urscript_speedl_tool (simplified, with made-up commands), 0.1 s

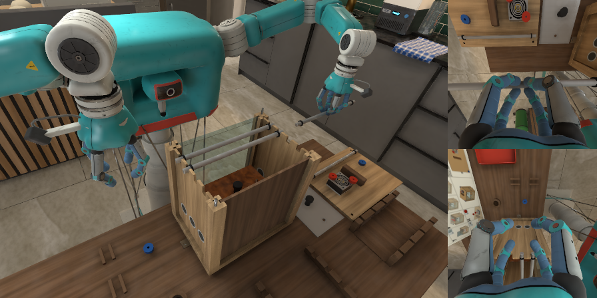R -161 333 310, -1 100 0, 20 1 98, 43, tips 0 -28 123, 28 0 123, 0 28 123, -28 0 123. L 369 425 697, -4 100 -2, -20 -3 -98, 12, tips 0 12 121, 13 0 121, 0 -13 121, -13 0 122. Base. Camera 650, 5 66 75, 100 -7 0

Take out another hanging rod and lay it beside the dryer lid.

right: speedl(in_tool([0.000, 0.000, 0.000, 0.00, 0.00, 0.00]), a=5)
right: rq_move(168)
right: set_thumb([0.000, 0.000, 0.000])
right: set_index([0.000, 0.000, 0.000])
right: set_middle([0.000, 0.000, 0.000])
right: set_ring([0.000, 0.000, 0.000])
left: speedl(in_tool([0.011, -0.007, 0.239, 0.00, 0.00, 0.00]), a=5)
left: rq_move(255)
left: set_thumb([0.000, 0.000, 0.000])
left: set_index([0.000, 0.000, 0.000])
left: set_middle([0.000, 0.000, 0.000])
left: set_ring([0.001, 0.000, -0.010])
set_base([0.000, 0.000, 0.00])
